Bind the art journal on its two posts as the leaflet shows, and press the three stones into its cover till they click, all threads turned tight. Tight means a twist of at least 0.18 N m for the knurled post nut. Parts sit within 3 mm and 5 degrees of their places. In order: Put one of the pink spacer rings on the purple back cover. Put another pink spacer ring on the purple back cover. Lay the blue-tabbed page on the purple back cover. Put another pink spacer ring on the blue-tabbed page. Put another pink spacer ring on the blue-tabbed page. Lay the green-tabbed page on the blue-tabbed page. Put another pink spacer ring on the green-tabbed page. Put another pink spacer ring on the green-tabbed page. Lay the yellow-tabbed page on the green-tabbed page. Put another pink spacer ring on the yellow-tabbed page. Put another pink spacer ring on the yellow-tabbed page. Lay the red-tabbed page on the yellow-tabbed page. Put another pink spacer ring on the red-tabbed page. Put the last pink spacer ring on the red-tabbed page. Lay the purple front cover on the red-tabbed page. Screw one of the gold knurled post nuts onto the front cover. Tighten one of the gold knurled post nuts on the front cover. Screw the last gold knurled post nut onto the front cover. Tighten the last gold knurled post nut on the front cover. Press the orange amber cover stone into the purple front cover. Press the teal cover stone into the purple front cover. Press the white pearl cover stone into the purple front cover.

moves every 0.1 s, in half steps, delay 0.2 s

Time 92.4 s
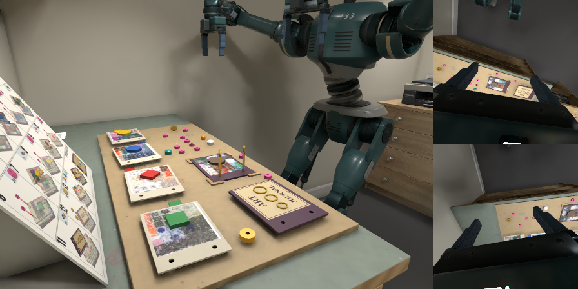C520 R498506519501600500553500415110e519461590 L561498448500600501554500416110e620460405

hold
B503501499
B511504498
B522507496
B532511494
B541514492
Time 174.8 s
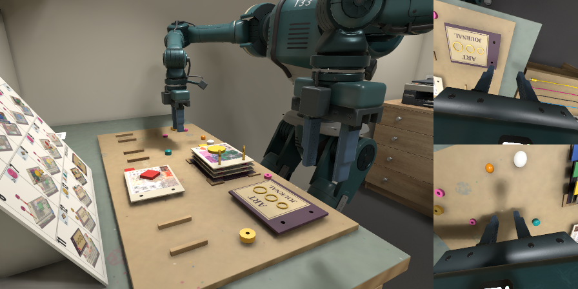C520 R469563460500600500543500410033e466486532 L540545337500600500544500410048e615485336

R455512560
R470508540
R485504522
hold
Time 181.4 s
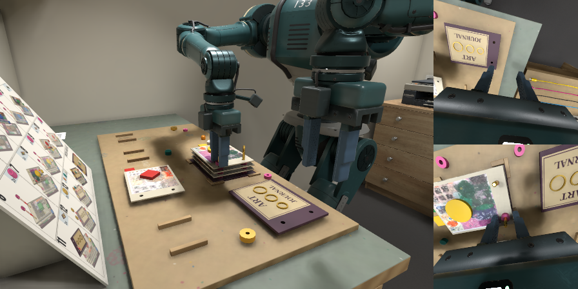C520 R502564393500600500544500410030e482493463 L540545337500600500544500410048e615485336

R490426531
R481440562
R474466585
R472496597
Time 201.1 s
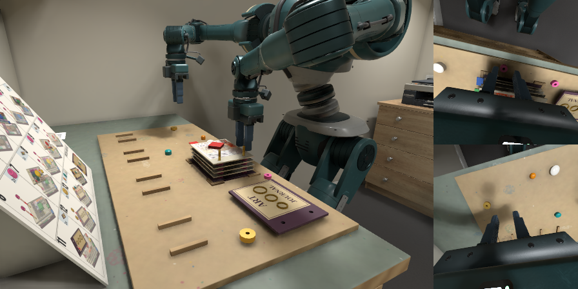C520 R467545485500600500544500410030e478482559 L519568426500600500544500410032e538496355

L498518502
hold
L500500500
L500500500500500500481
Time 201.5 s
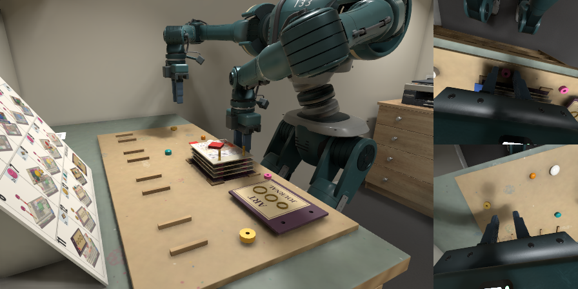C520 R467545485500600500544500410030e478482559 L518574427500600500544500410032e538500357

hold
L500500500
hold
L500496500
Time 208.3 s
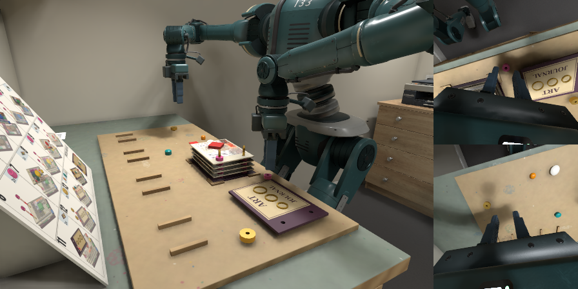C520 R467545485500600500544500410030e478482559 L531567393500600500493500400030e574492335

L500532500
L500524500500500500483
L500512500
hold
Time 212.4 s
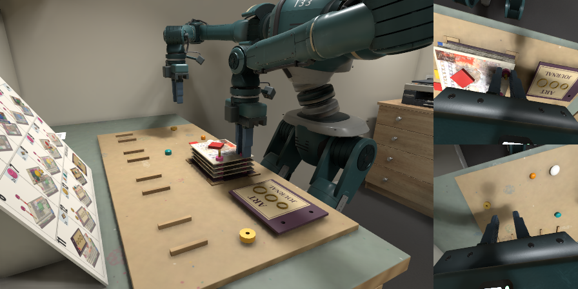C520 R468545485500600500544500410030e478482559 L517562399500600500544500410017e559491340

hold
hold
L500490500
L500472500
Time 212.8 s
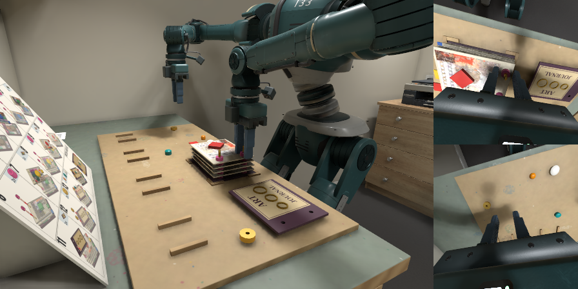C520 R468545485500600500544500410030e478482559 L517562399500600500544500410030e559491340

L501450492
L504434482
L512446459500498500540e545466480
L520478428500498500540e572482474
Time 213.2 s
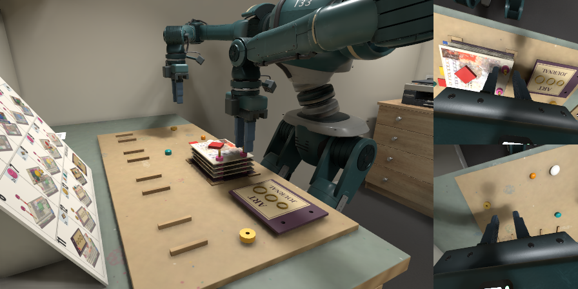C520 R467545485500600500544500410030e478482559 L517556399500600500544500410030e560489339

L525512409500498500540e590498474
L525532407500496500540
R500500500 L522540412500496500540
L524546415500498500540
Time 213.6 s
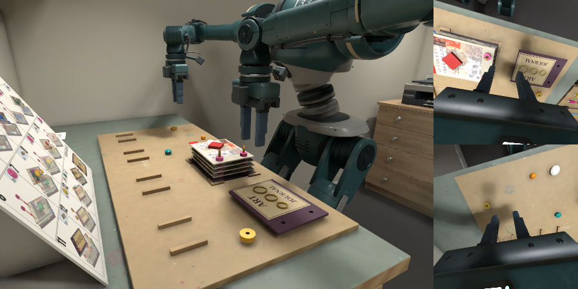C520 R468545485500600500544500410030e478482559 L521551385500600500545500411049e575485334

L518546428500498500540
L512542455500498500534
L505530477
L501512492
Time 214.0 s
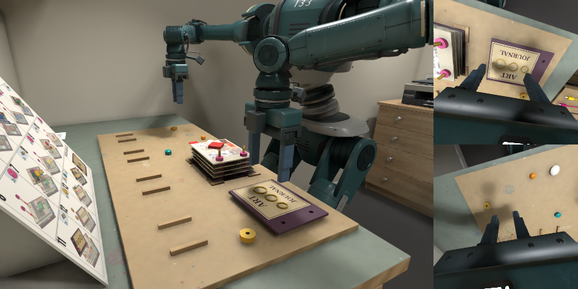C520 R468545485500600500544500410030e478482559 L526560367500600501547501412085e591488333

L500502498
hold
hold
L500500500
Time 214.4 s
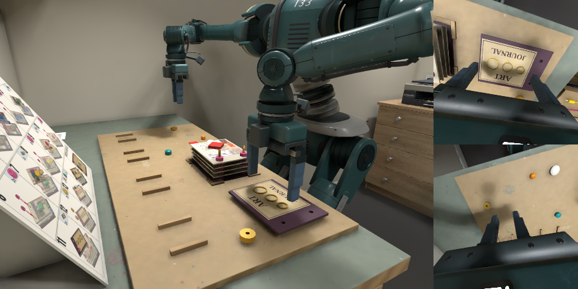C520 R468545485500600500544500410030e478482559 L527564364500600500547500412110e592489333

L500502500
L500514500
L500526500
L500532500
L500528500
L500516500
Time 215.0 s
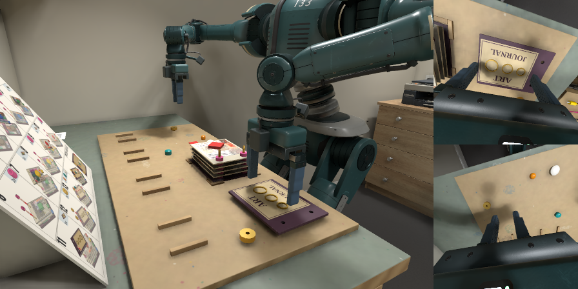C520 R468545485500600500544500410030e478482559 L527567364500600500547500412110e592490333

hold
hold
L500502500500500500470
hold
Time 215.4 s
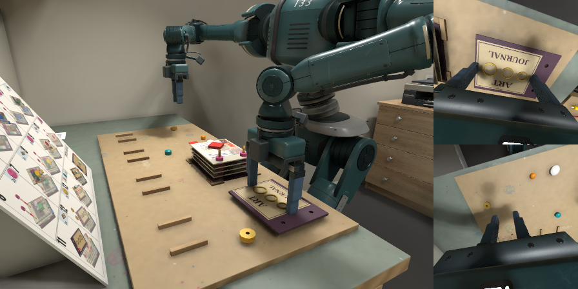C520 R468545485500600500544500410030e478482559 L527571364500600500547500412110e591491333

hold
hold
hold
hold
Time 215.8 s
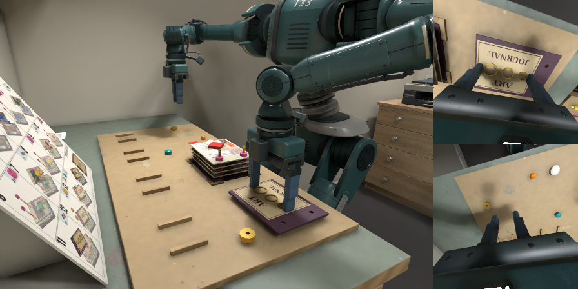C520 R468545485500600500544500410030e478482559 L527571364500600500547500412093e590491333

L500498500
L500482500
L500460502
L497438506
L494426511
L482426530e476472499
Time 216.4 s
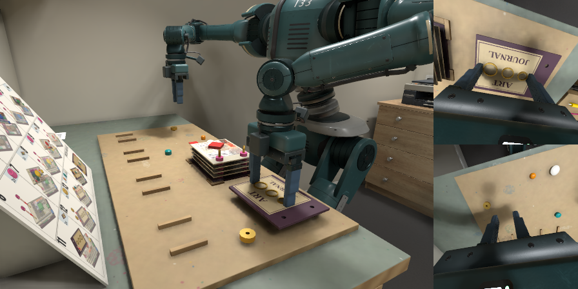C520 R468545485500600500544500410030e478482559 L527567364500600500547500412093e592490333

L470436552
L458456571498502498500
L452480580
L450494584500502500500
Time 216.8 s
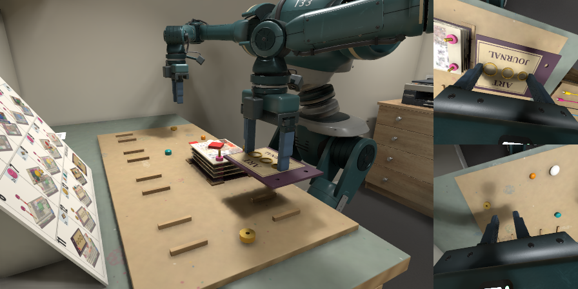C520 R468545485500600500544500410030e478482559 L523551370500600500547500412093e587485333

L452500584
L450500586502502500500e404496537
L450500586
L450500586500502502500
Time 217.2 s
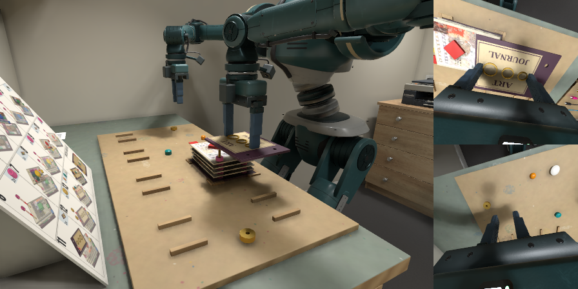C520 R468545485500600500544500410030e478482559 L512549388501600499546499411093e565484337

L450500584500504502500
L450502584
L455508578
L468516558
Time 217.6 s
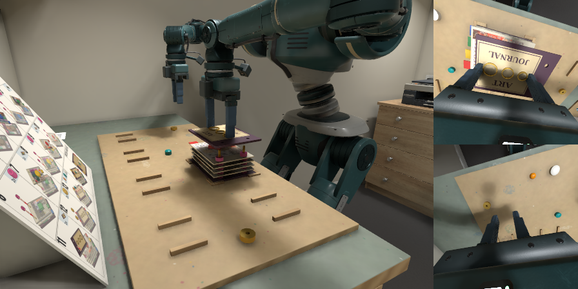C520 R468545485500600500544500410030e478482559 L501549407500600500545499410093e545484348

L479520535
L490516515
hold
L500500498
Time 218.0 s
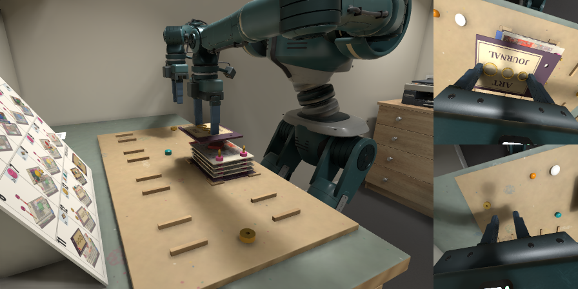C520 R467545485500600500544500410030e478482559 L493552420500600500544500410093e534487358

hold
hold
hold
L512500489500502500500
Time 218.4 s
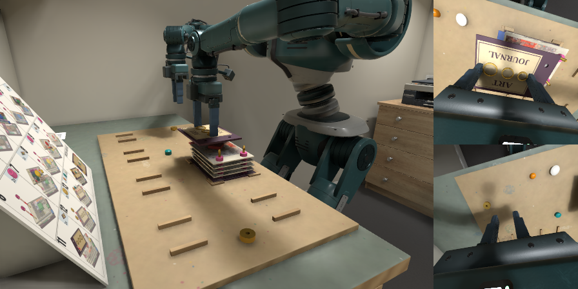C520 R468545485500600500544500410030e478482559 L493553420500600500544500410093e534487359

L523500479
L528500476
L528502474
L526502475
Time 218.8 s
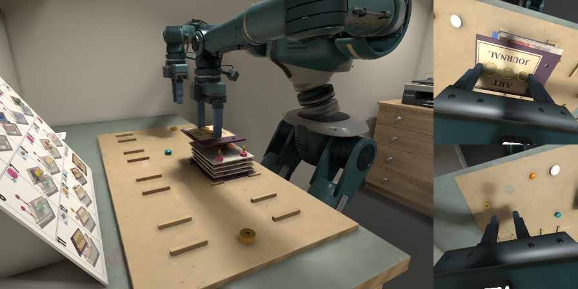C520 R468545485500600500544500410030e478482559 L496553418500600500543500410093e536487356

L521502479
L514504488
L505506497
L500506500
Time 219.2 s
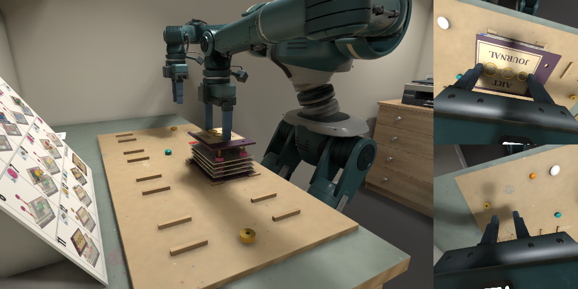C520 R468545485500600500544500410030e478482559 L501553413500600500543500410093e541487351

L498506502500502500500
L500506500
L500510500
L500520500
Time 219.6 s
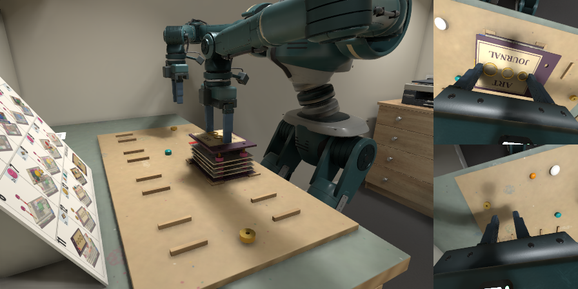C520 R468545485500600500544500410030e478482559 L501555413500600500543500410093e542488351

L500526500
L500518500
hold
hold
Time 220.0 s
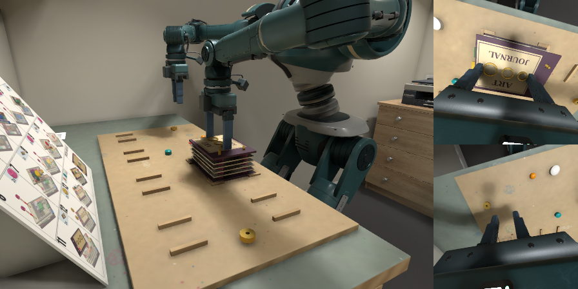C520 R468545485500600500544500410030e478482559 L501559413500600500543500410093e542490351

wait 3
L500496500500498502500
L500490500499498504500
hold
L500498502
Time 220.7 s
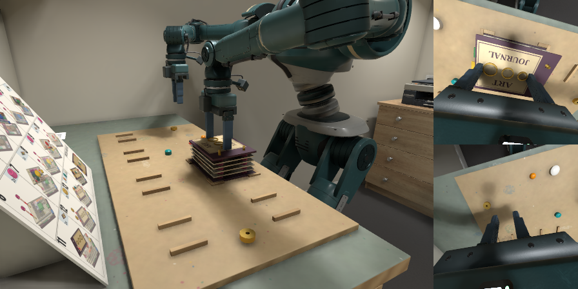C520 R468545485500600500544500410030e478482559 L501559413500600500543500410093e542490351

L500504500
L500508500
L500506500
L500504500
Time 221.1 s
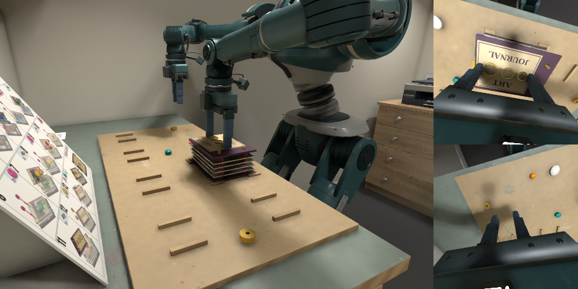C520 R468545485500600500544500410030e478482559 L501558413498600499543500410093e542490351

hold
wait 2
L500502500500500500517
hold
hold
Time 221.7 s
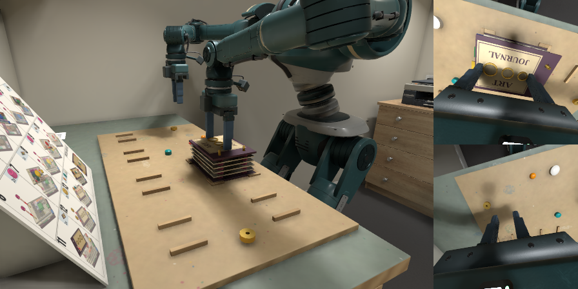C520 R468545485500600500544500410030e478482559 L501559413498600500543500410093e542490351

hold
hold
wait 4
L500498500e498494502
L500482500e498480500
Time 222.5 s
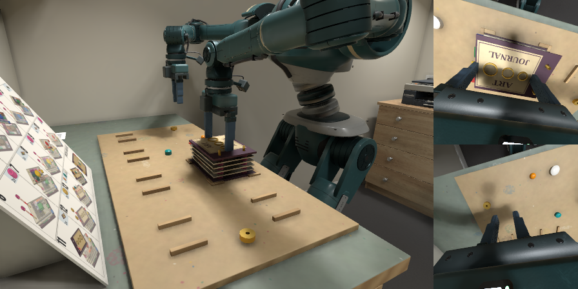C520 R468545485500600500544500410030e478482559 L501559413498600500543500410109e542490351

L500464498e500478500
L502450482500496500500e514474488
L505446462500484500460
L507466448500454500460
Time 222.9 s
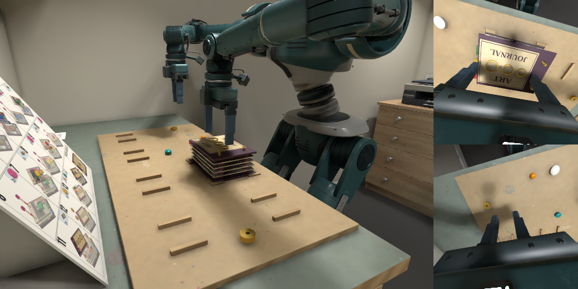C520 R467545485500600500544500410030e478482559 L501554412498600500544500410110e542487351

L508490441500422500460
L510510427502406498500
L512520417502406500500
L512524411502404500460
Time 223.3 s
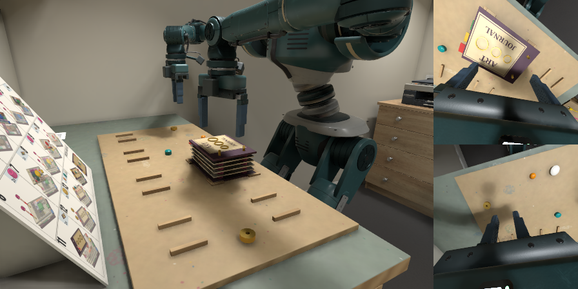C520 R468545485500600500544500410030e478482559 L503548400499600499577500436110e550484345

L513526409500404500460e562504472
L511526409500404500460
L511524409502406500460
L512524411502406500468
